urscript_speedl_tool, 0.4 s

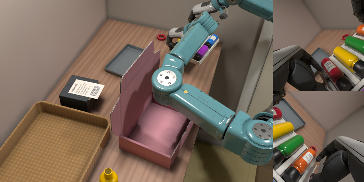R 275 831 1262, -1 99 11, -89 -6 46, 20, tips 14 22 124, 15 72 125, 6 43 74. L 171 833 1099, 0 99 11, 77 7 -63, 21, tips 13 -22 124, 15 -72 125, 6 -43 74. Base. Camera 960, 1 69 72, 100 -1 0

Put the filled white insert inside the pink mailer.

speedl(in_tool([0.000, 0.000, 0.000, 0.00, 0.00, 0.00]), a=5) # right
rq_move(241) # right
set_thumb([0.000, -0.003, 0.001]) # right
set_index([0.000, 0.000, 0.000]) # right
set_middle([0.000, 0.000, 0.000]) # right
speedl(in_tool([0.000, 0.000, 0.000, 0.00, 0.00, 0.00]), a=5) # left
rq_move(240) # left
set_thumb([0.000, 0.000, 0.000]) # left
set_index([-0.002, 0.000, 0.003]) # left
set_middle([0.000, 0.000, 0.000]) # left
set_base([-0.028, 0.005, 0.032])
